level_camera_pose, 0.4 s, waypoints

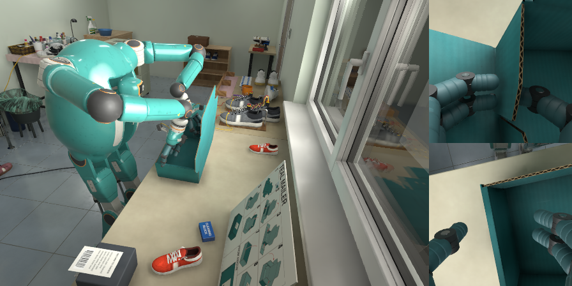R -152 602 912, -25 97 7, 32 1 95, 72, tips 0 -45 145, 12 44 146, -12 43 146. L -31 604 1154, 50 85 -16, -32 1 -95, 7, tips 0 14 129, 12 -9 130, -12 -10 131. Base. Camera 1476, 3 49 87, 100 -6 0
R462650478475597507532501595072t500500500i500500500m500500500 L492651538550585484468501405007t500500500i500500500m500500500 B500500500

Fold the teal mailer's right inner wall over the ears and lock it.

R470655493495600500533502595072 L496637558527596492468501405027t500508501i500490500m500489499
